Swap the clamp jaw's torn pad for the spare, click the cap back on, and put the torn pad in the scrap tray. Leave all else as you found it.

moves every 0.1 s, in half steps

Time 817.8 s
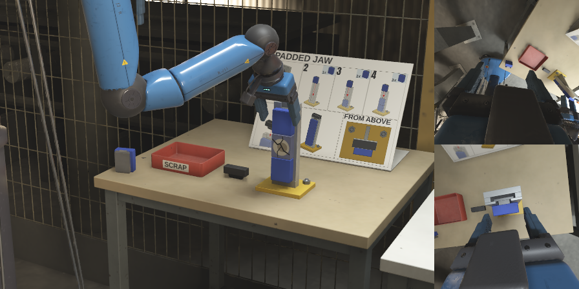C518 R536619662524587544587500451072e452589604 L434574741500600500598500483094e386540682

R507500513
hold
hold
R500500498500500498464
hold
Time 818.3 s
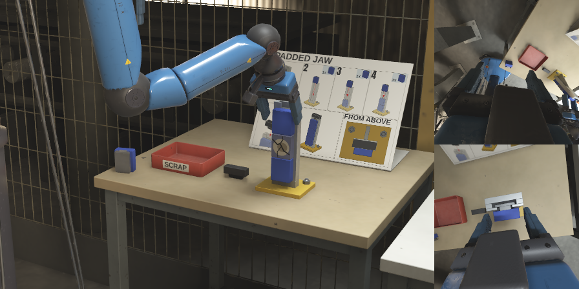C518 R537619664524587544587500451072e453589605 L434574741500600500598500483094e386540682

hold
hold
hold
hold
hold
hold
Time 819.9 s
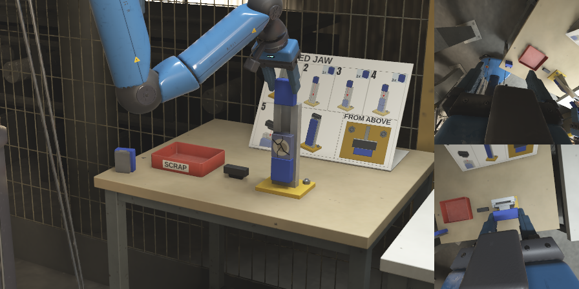C518 R538602659525587543587500451048e458588606 L434574741500600500598500483094e386540682

R513576439
R519584441500502500500
R526588452
R534590461
R542592474
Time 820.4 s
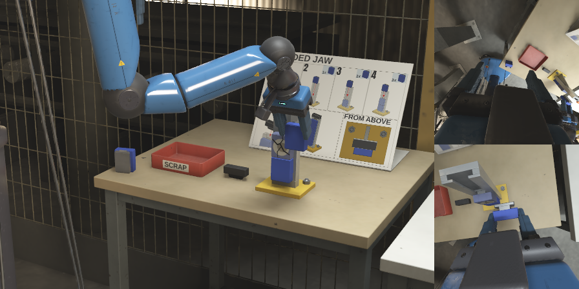C518 R543623645524586544587500451048e453589602 L434574741500600500598500483094e386540682

R550592484
R549592492
R544588498
R530576501
R514560499
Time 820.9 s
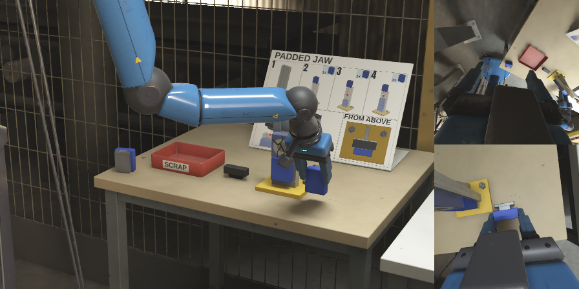C518 R556650642524587544587501451048e464587603 L434574741500600500598500483094e386540682

R504538500
R498520502
R498508502
hold
hold
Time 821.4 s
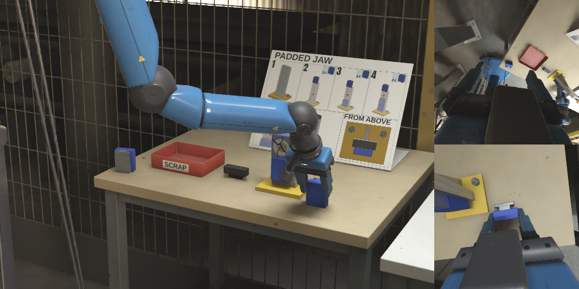C518 R557656642525587543587500450048e466586604 L434574741500600500598500483094e386540682

hold
hold
hold
R502498500
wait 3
R500500500500500500524
hold
hold
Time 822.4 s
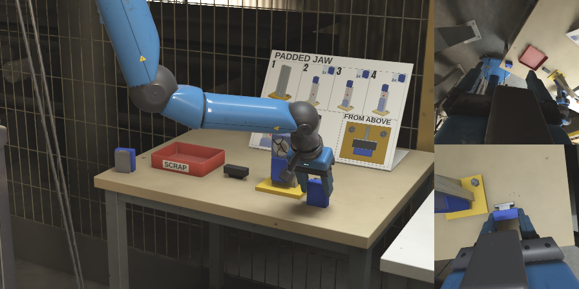C518 R557656642525587543587500450048e466586604 L434574741500600500598500483094e386540682

hold
hold
hold
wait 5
R498498500
hold
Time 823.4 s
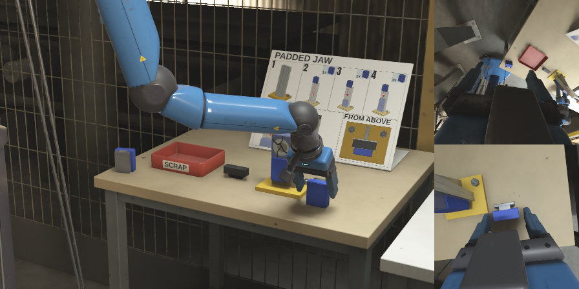C518 R557656642525587543587500450072e466586604 L434574741500600500598500483094e386540682

hold
hold
R488488479
R475476462
R466466477
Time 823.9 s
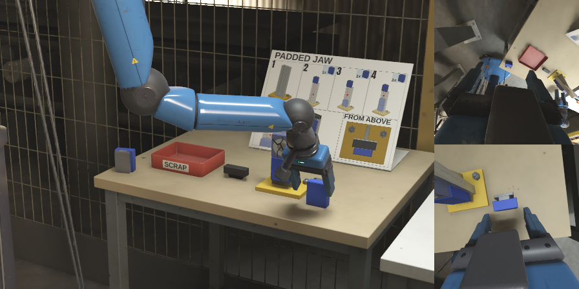C518 R553653638525587543587500450072e462587602 L434574741500600500598500483094e386540682

R457458504
R447450533
R441444555
R438440563
R442442563
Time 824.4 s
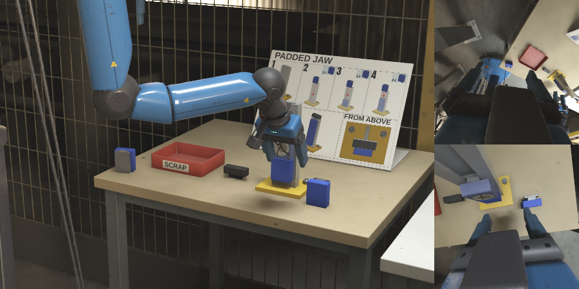C518 R538638649525587543587500450072e448589601 L434574741500600500598500483094e386540682

R460458561
R483476555
R502492542
R513500531
R516504525
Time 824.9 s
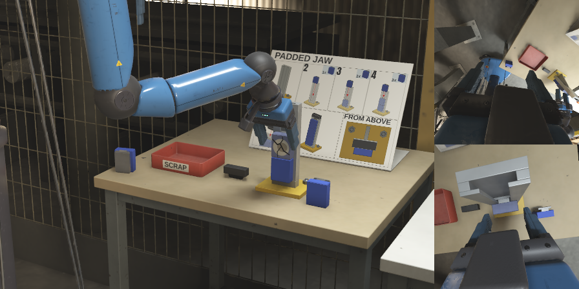C518 R536634661525587543587500450072e448589603 L434574741500600500598500483094e386540682

R512502521
R507500513
hold
hold
R498498498500500500465
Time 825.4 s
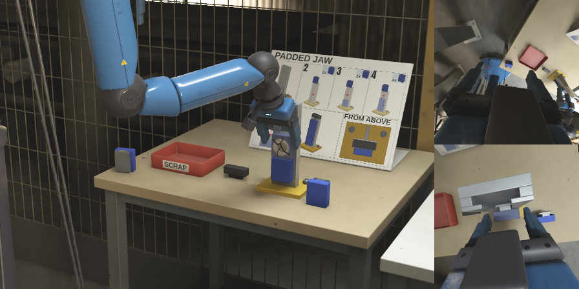C518 R537634664525587543587500450072e451589604 L434574741500600500598500483094e386540682

hold
R500500500
hold
hold
hold
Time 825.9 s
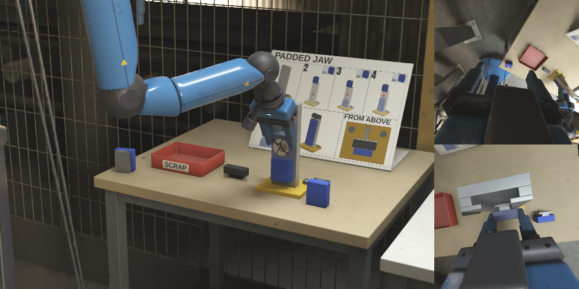C518 R537634664525587543587500450048e451589604 L434574741500600500598500483094e386540682

hold
hold
R500476500
R500448500
R500424500
R500412500
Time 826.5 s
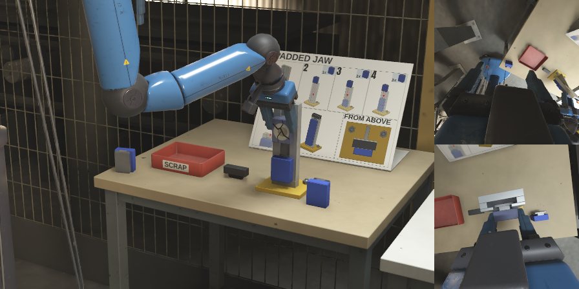C518 R537622664525587543587500450048e452589604 L434574741500600500598500483094e386540682

R498408500
R500410500
R500412500
R494416501502498500500
R481438508502492500500
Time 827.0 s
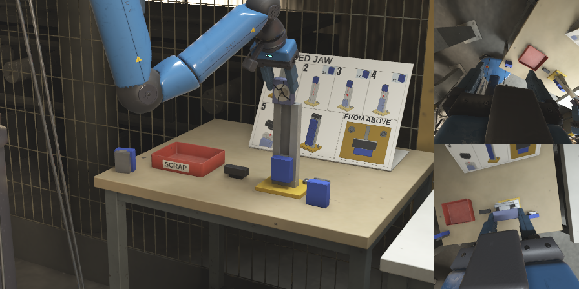C518 R537599664524586544587500451048e459587608 L434574741500600500598500483094e386540682

R466464519500484500500
R443492537500478500500
R425514552500474500500
R421530557500472500500
R423540557502474500500
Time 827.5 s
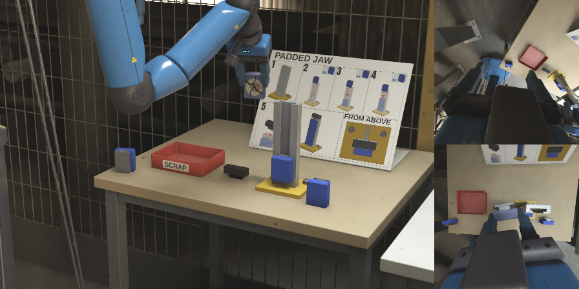C518 R521600675515587547595500470048e454588608 L434574741500600500598500483094e386540682

R429550558502476500500
R433556556500476500500
R437560557500476500500
R441562557502476500500
R439562557502476500500
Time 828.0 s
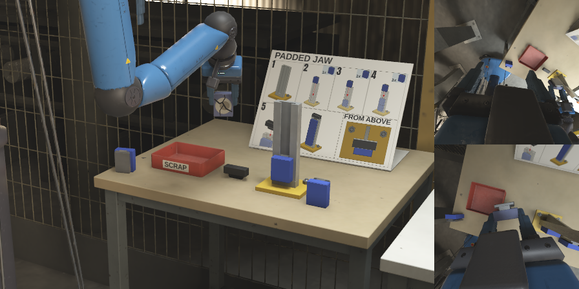C518 R503616691504587550600499493048e448589606 L434574741500600500598500483094e386540682

R439562557500476500500
R439562555500474500500
R439562555502474502500
R441562555502476502500
R445558553500478500500
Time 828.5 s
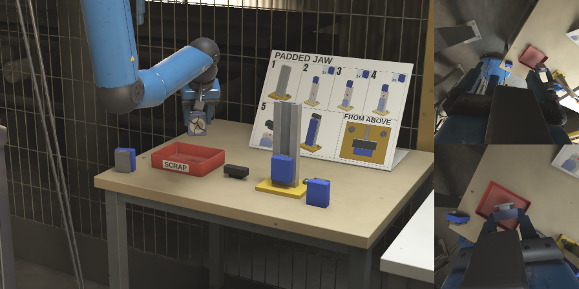C518 R484635708491587549598500519048e448589610 L434574741500600500598500483094e386540682

R454546542500482500500
R467532529502488500500
R485516515502494500500
hold
hold
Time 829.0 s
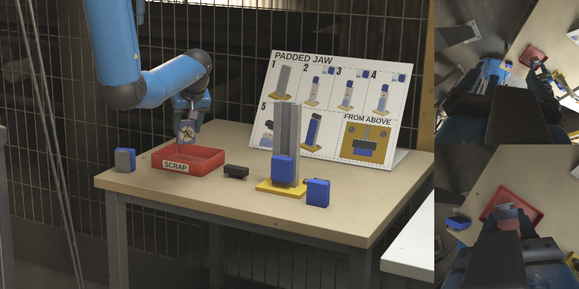C518 R478641714487587548596500526048e449588614 L434574741500600500598500483094e386540682

R500498498
R500504500
R500524500
R500544500
R502554498
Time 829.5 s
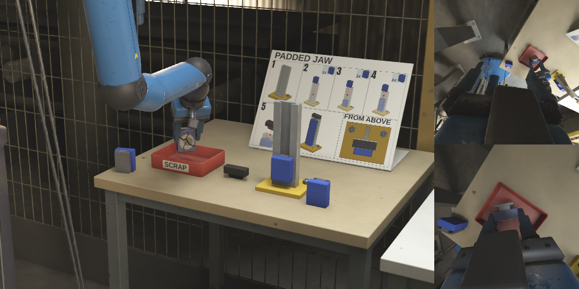C518 R478647714487587548596500526048e449588614 L434574741500600500598500483094e386540682

R502552496
R500538496
R498522498
hold
R500500500
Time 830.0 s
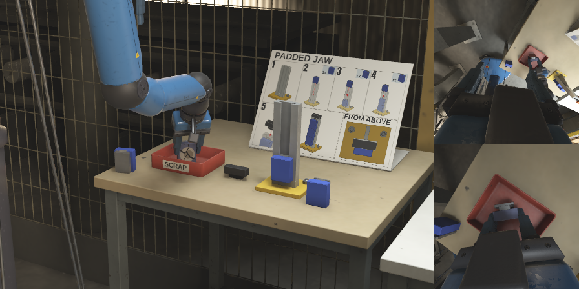C518 R478656713487587548596500526048e450588615 L434574741500600500598500483094e386540682

hold
hold
R500500500500500500520
hold
hold
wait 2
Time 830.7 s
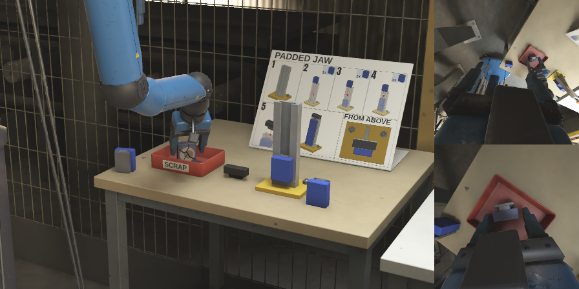C518 R478656713487587548596500526068e450588616 L434574741500600500598500483094e386540682

hold
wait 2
R500480496
R503458492
R503452490
R501458492500496500500
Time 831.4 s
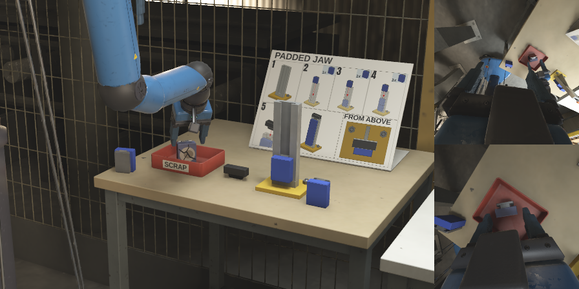C518 R479647712487587548596500527068e449588613 L434574741500600500598500483094e386540682

R497470494500484498500
R492482495500470498504
R490490497500464498500
R486492499500462498500
R480496498498462498500
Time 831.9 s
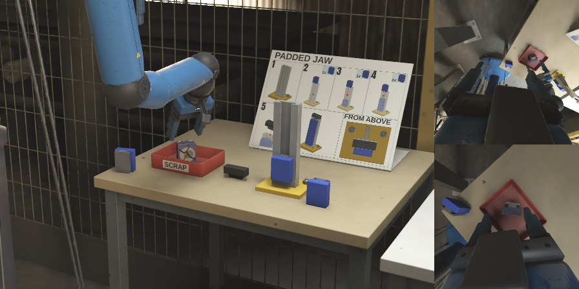C518 R476643711475587542584498554072e451588616 L434574741500600500598500483094e386540682

R476498498498464498500
R474498500500464498500
R474502500500462498500
R476502500500462498500
R476502500500464498500
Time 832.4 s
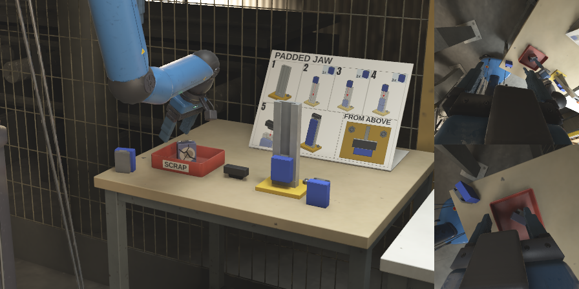C518 R470644711464588532562497578072e453586621 L434574741500600500598500483094e386540682

R476502500500464496500
R476502498500464496500
R476502498500462498500
R476502498500462498500
R476502498498464498500
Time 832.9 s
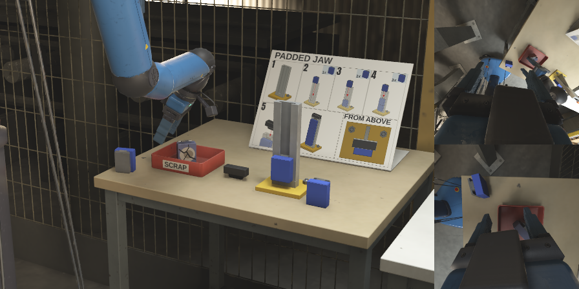C518 R462645710457589517528495596072e454584627 L434574741500600500598500483094e386540682

R476502498498464498500
R478502498500464498500
R478502498500464496500
R478502498500462496500
R478500498500462498500
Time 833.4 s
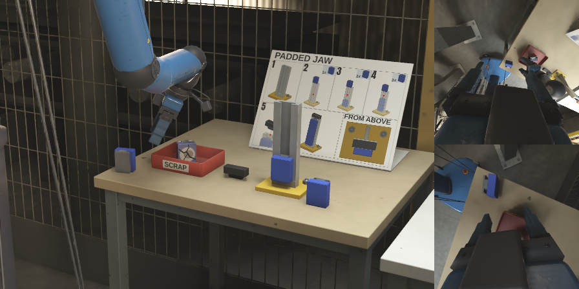C518 R456645710457590501492495600072e455582634 L434574741500600500598500483094e386540682

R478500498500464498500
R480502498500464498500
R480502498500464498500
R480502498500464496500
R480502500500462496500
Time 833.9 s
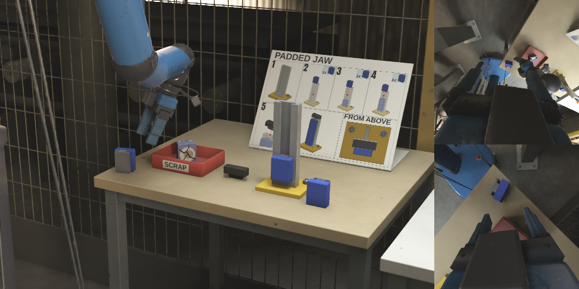C518 R451646710461591488461495592072e453579640 L434574741500600500598500483094e386540682

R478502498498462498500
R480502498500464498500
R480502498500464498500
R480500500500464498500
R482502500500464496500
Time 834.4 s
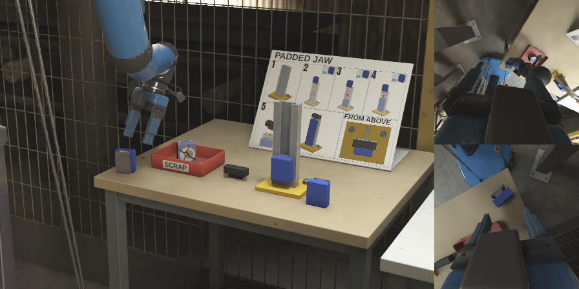C518 R445647709471592474428497570072e450576647 L434574741500600500598500483094e386540682

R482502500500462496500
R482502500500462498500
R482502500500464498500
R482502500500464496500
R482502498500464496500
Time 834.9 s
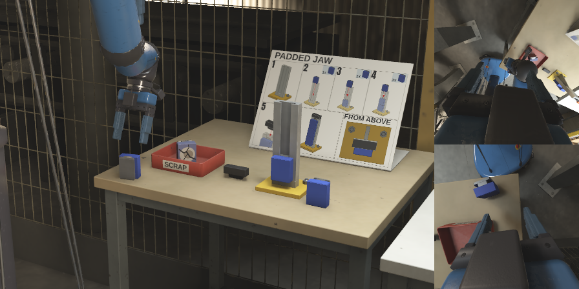C518 R440648709484593466408499540072e445573652 L434574741500600500598500483094e386540682

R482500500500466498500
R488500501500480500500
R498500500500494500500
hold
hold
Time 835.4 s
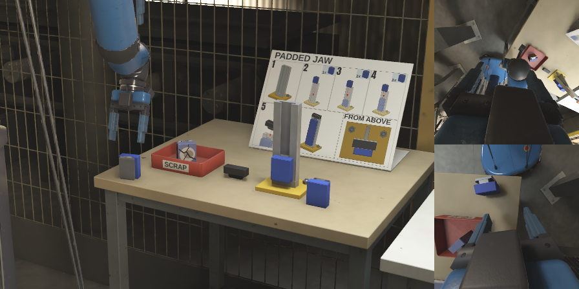C518 R438648710490593464404500528072e443572654 L434574741500600500598500483094e386540682

R505500484
R513500469
R520500456
R525498450
R522498456
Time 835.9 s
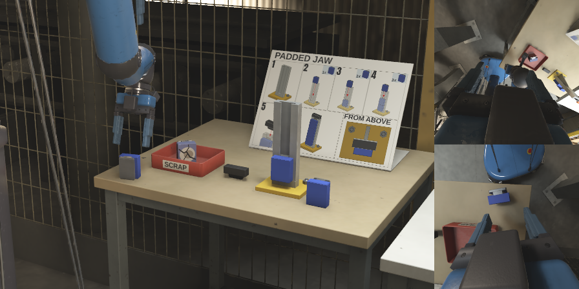C518 R443648700489593464404500528072e444578643 L434574741500600500598500483094e386540682

R515500469
R507500485
hold
hold
R498500500
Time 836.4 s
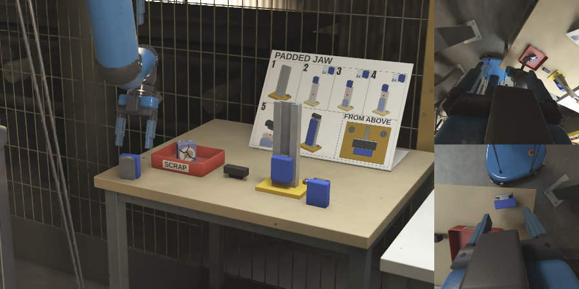C518 R444648697489593464404500528072e445580639 L434574741500600500598500483094e386540682

hold
R500500498500498500500
R500506496
R497518492500502500500
R495526488
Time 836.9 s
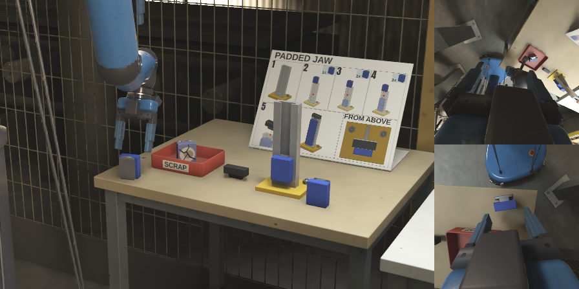C518 R444650696489593464404500528072e445581639 L434574741500600500598500483094e386540682

R493528483
R493524483
R495520484
R497516488
hold
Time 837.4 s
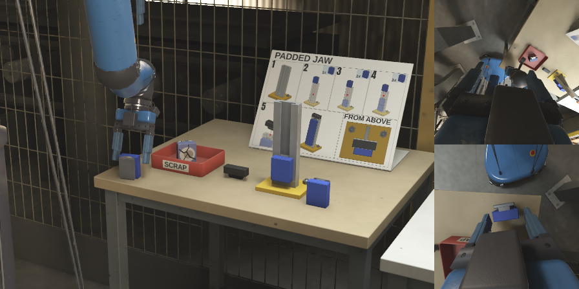C518 R443657692489593464404500528072e444582636 L434574741500600500598500483094e386540682

hold
R500498500500500500465
hold
R500500500
hold
hold
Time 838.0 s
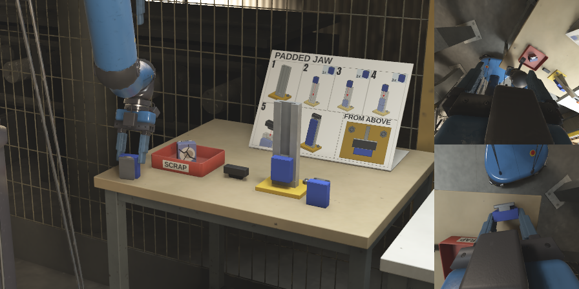C518 R443656692489593464404500528048e444582636 L434574741500600500598500483094e386540682

hold
hold
hold
R500486500
R502472498500502500500
R510472497500516500500
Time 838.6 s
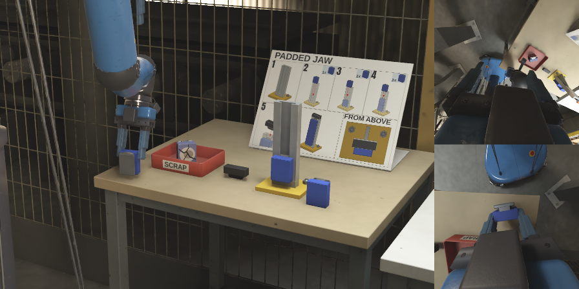C518 R443653692489593464405500530048e444582635 L434574741500600500598500483094e386540682

R521476492502532500500
R527476490502538500500
R529476489502538500500
R531476491502538500500
R531476491502538502500
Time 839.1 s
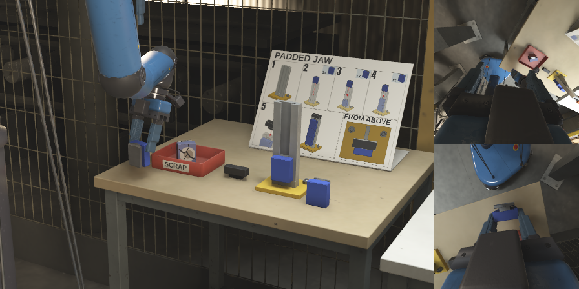C518 R451646689477593473422498562048e447585628 L434574741500600500598500483094e386540682

R531474491502538502500
R531474491502538500500
R531474491500538500500
R533476489500538500500
R533474491502538500500
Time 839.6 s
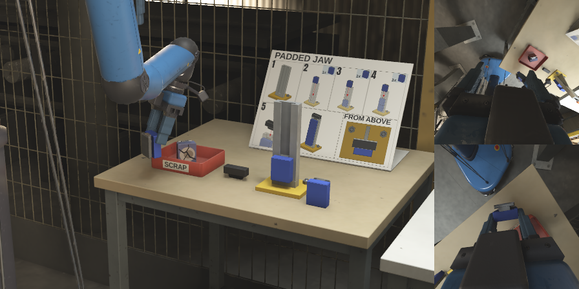C518 R459640687469594484447497585048e450586621 L434574741500600500598500483094e386540682

R533474491502538500500
R533474491502538500500
R533474491502536502500
R533474491502536502500
R535474491502538500500
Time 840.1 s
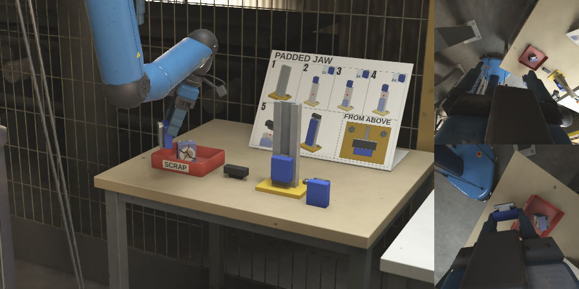C518 R469632684464593500484494599048e451588616 L434574741500600500598500483094e386540682

R535474491502538500500
R535474491502538500500
R535472489500538500500
R535472489500538502500
R537472491502538502500
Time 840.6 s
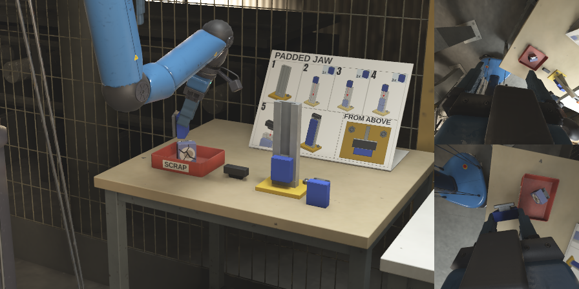C518 R478626682466593513518493598048e451588612 L434574741500600500598500483094e386540682

R537470489502538500500
R537470489500538502500
R537472489500538502500
R539470489500538500500
R539470487500538502500
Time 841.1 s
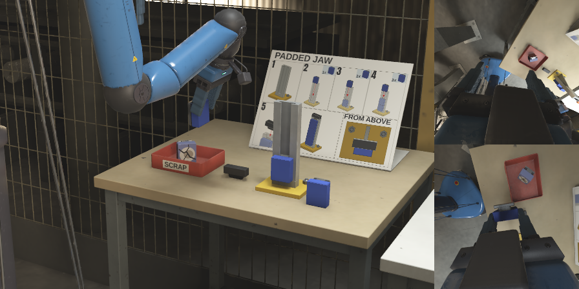C518 R490617679473593526556493583048e452588610 L434574741500600500598500483094e386540682

R539470487502538502500
R539470487502538502500
R539470487500538502500
R539470487500538502500
R539472487500538502500
